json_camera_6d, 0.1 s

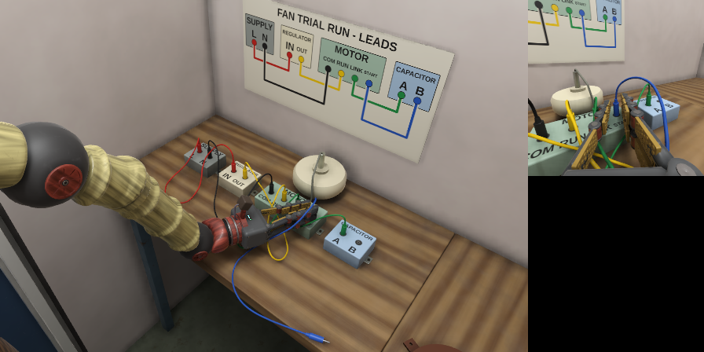R 101 82 985, 91 -21 36, 42 59 -69, 22. Base. Camera 1597, 1 -75 -66
{"arm": {"position": [0.101, 0.082, 0.985], "rotation": [0.071, -0.776, -0.626, 0.415, 0.594, -0.689], "gripper": 0.022}, "base": [0.000, 0.000, 0.000]}

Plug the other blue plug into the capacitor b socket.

{"arm": {"position": [0.082, 0.085, 0.976], "rotation": [0.071, -0.775, -0.628, 0.415, 0.596, -0.688], "gripper": 0.022}, "base": [0.000, 0.000, 0.000]}
